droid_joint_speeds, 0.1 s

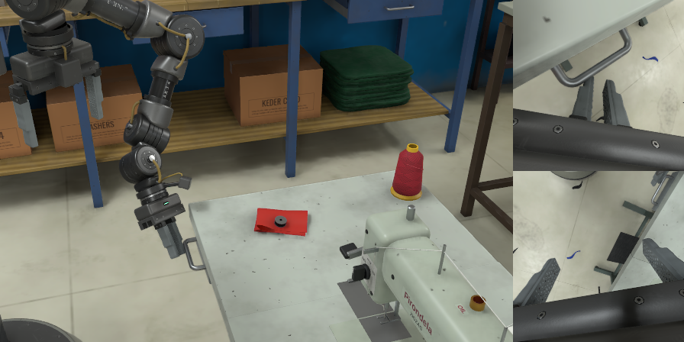R joints 132 -16 -122 92 -43 39 -157, 449 87 453, 0 0 -100, 0 100 0, 110. L joints 39 55 -115 103 27 -40 -78, 401 332 25, 61 -13 -78, 17 -94 28, 14. Torso joints 791. Camera 1221 -379 885, -55 66 -52, 77 64 0

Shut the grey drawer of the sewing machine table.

[0.00, 0.00, 0.01, 0.01, 0.00, -0.01, 0.01, 0.00, 0.01, 0.00, 0.01, -0.01, -0.03, 0.01, 0.02, 0.87, 0.000]
